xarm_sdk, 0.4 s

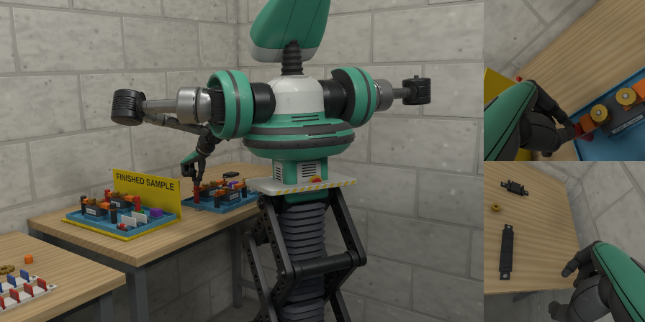R 436 -304 191, 0 0 -100, 100 -1 0, 24, tips 15 20 124, 15 74 126, 7 44 74, -10 40 66, -22 39 59. L 396 205 88, 1 1 -100, -86 -51 -2, 0, tips 15 -40 125, 17 -52 126, 6 -43 74, -10 -40 66, -21 -39 60. Base. Camera -1193 642 502, 91 -36 -20, -37 -93 -3
right.set_servo_cartesian([436.3, -303.8, 191.3, 179.9, -0.1, 89.3])
right.set_gripper_position(215)
right.move_thumb(14.7, 19.5, 124.3)
right.move_index(14.9, 74.0, 125.7)
right.move_middle(6.7, 43.6, 74.2)
right.move_ring(-10.0, 40.4, 66.1)
right.move_little(-21.5, 39.1, 59.5)
left.set_servo_cartesian([395.9, 205.1, 88.3, -179.1, 0.0, -59.4])
left.set_gripper_position(0)
left.move_thumb(15.1, -39.6, 124.8)
left.move_index(16.5, -51.9, 125.6)
left.move_middle(6.2, -43.1, 74.1)
left.move_ring(-9.8, -40.0, 66.1)
left.move_little(-21.5, -38.7, 59.8)
base.move(0.0, 0.0, 0.0)

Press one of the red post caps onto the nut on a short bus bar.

right.set_servo_cartesian([436.4, -303.7, 191.2, 179.9, -0.1, 89.3])
right.move_thumb(14.7, 19.7, 124.4)
right.move_index(14.8, 73.8, 125.7)
right.move_middle(6.6, 43.7, 74.4)
right.move_ring(-10.0, 40.1, 65.8)
right.move_little(-20.9, 39.2, 58.9)
left.set_servo_cartesian([395.1, 205.6, 75.3, -179.3, 0.1, -59.3])
left.move_thumb(16.0, -47.6, 121.7)
left.move_index(18.6, -43.5, 122.6)
left.move_middle(6.2, -43.1, 69.3)
left.move_ring(-9.8, -40.5, 61.3)
left.move_little(-20.7, -39.3, 55.6)
